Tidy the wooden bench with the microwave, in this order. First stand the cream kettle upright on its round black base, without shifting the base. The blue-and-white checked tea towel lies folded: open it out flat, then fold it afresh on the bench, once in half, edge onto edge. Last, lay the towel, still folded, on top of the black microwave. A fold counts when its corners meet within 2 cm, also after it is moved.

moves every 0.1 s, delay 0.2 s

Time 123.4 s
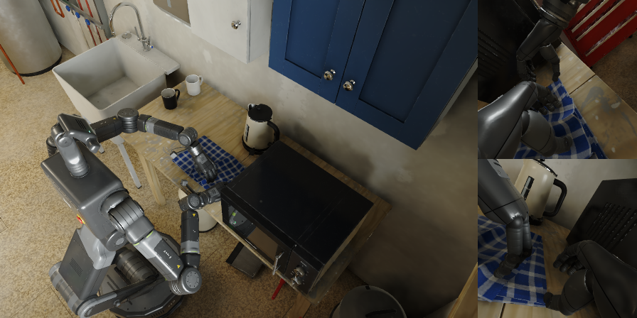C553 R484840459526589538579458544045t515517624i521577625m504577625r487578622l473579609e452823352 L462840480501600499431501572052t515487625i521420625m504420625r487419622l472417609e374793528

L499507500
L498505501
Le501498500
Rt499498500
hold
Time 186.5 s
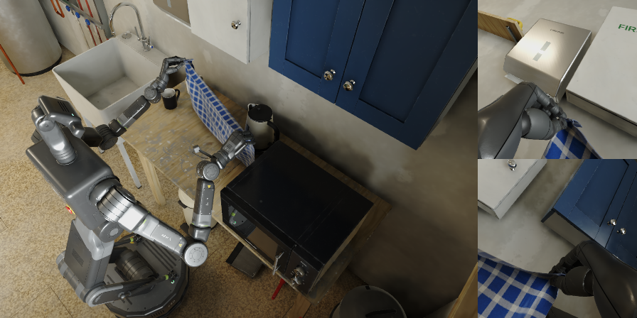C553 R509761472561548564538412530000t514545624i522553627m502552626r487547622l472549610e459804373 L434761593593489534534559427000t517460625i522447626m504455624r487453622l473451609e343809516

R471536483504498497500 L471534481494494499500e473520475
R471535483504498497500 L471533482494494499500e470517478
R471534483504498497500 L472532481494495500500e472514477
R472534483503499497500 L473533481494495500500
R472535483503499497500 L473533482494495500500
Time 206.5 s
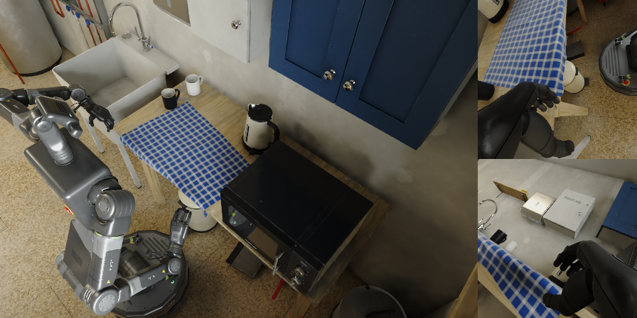C553 R439843429518544588506410543051t515514624i521580625m504580625r488576622l472580610e384804333 L325827550475597504405474516068t515494624i521411625m504411625r487412622l472410609e255750515

Lt500504500
hold
hold
R501499499 L505499501
R501498497 L509498501501501499500
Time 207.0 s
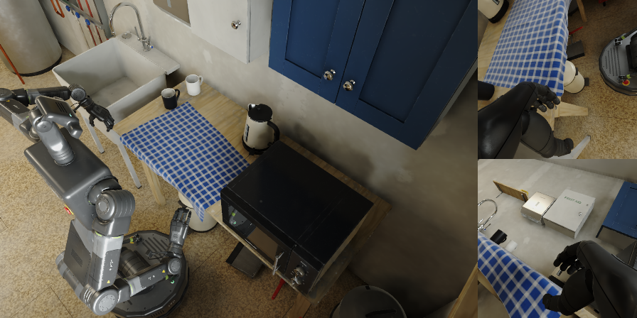C553 R439843429518544588506410543051t515514624i521580625m504580625r488580622l473582610e384804333 L325827550475597504405474516065t515493625i521413625m504413625r487412622l472410609e255750515

R501498496 L515497502502503498500
R500497494 L521496503503504498500
R499497490 L528496505504506497500
R498498486 L533495506504507496500
R497499481 L537494506504507496500
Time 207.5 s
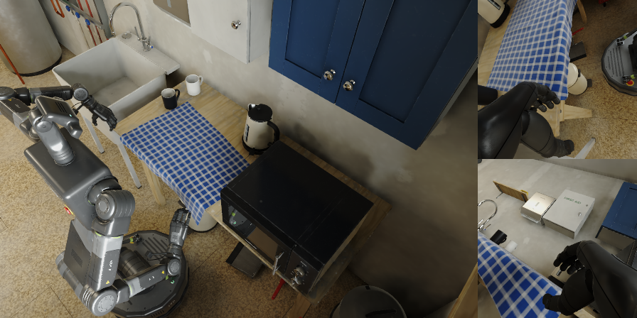C553 R439842428518544588506410543051t515514624i521580625m504580625r488580622l473582610e384803332 L330827551477597508405476518066t515494625i521413625m504413626r487412622l472410609e257750518

R497496477 L538494506505507496500
R498485481 L538494506505508496500
R499474488 L538494506505508495500
R500471495 L539494507505508495500
R503475503500501500500 L538495507505508495500e524496519
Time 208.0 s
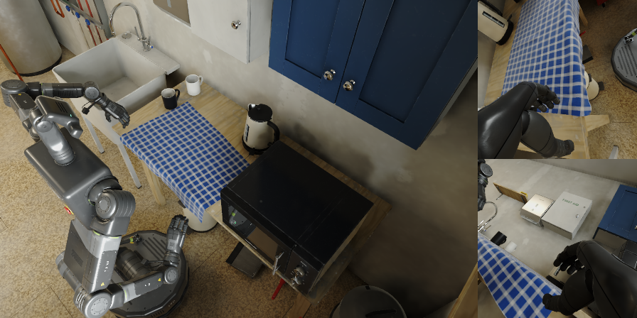C553 R437838418518544588506410543050t515514624i521580625m504580625r488580622l473582610e380795326 L350824555486597519407481530066t515494625i521413625m504413626r487412622l472410609e269749530

R514484524501507501500 L538496507505508495500e524495517
R527491545502514503500 L538497508505507495500e525496516
R531494555502516505500 L537500509505507496500
R529492557501515506500 L537502510505508495500
R524490555500513506500 L536504510505508495500
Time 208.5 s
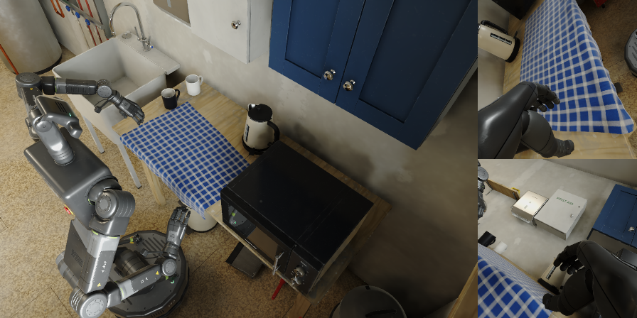C553 R442829426525543587512410542050t515514624i521580625m504580625r488580622l473582610e379797329 L367822558496596527409485540066t515494625i521413625m504413626r487412622l472410609e279747537

R520487554499512507500 L536505511505507495500
R515485552498509508500 L536506511505507495500
R510483551498507509500 L536507511505507495500
R505481550497505509500 L536508512505507495500e530506509
R501481548496503509500 L537508512505507495500e531507508
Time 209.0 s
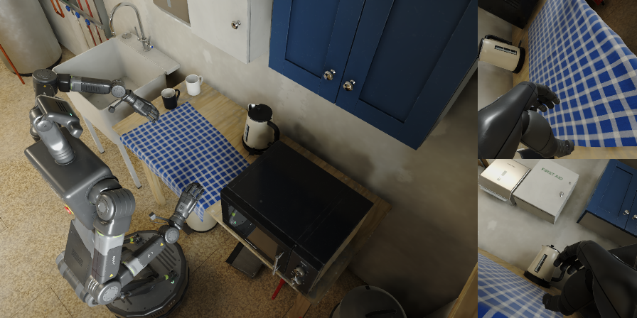C553 R453824453538547580530412537050t515514624i521580625m504580625r488580622l473582610e383813345 L386824564508593535414489550066t515494625i521413625m504413626r487412622l472410609e293749543

R505489541492502509500 L537508512505507495500e530510506
R511499533488503508500 L536507511504507495500e528513504
R513503527486502507500e553508523 L535507511504507495500e529515503
R510504525485501507500e552505525 L535508511505507495500e529517501
R506502522484500506500e549502528 L534507511505507495500e529518500
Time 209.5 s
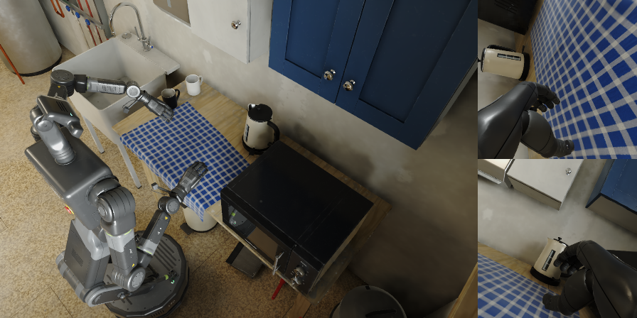C553 R456818475535561571546423544050t515514624i521580625m504580625r488580622l473582610e401823359 L405828570521589540420492560066t515494625i521413625m504413626r487412622l472410609e309754547

R503500520483499506500e543500532 L533507510505507495500e528518498
R500498518482498505500e539498534 L528506509504506496500
R497496515482497505500e535496535 L522504507504505496500
R495495511482496504500 L515502505
R493493508483496503500 L510501502502502498500
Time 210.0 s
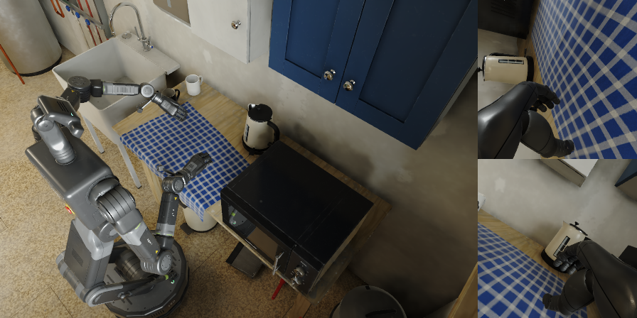C553 R459820486527582550553444563050t515514624i521580625m504580625r488580622l473582610e424824373 L422832576533584543428493569066t515494625i521413625m504413626r487412622l472410609e323762547

R495494504489497502500 L505499501
L501499499
hold
R500499498500500500500
hold
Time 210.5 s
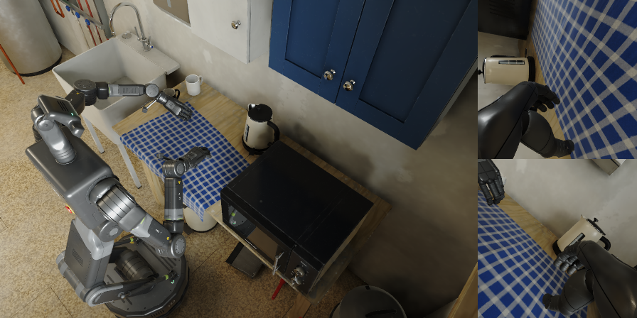C553 R457818489521593532551462577050t515514624i521580625m504580625r488580622l473582610e435822387 L427833578537582544430493571066t515494625i521413625m504413626r487412622l472410609e328766546

hold
hold
R499499499
R499499497 L499498498
hold
hold
